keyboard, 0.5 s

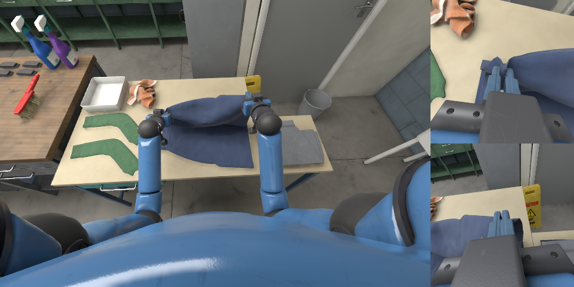R 139 524 514, -13 38 92, 99 0 14, 2. L -239 644 507, -3 63 78, 100 0 3, 11. Base. Camera 1606, 0 88 48, 100 0 0

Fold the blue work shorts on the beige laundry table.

R> d1 f7 s25 i11 j2 x2 L> d1 f3 s6 i11 x5
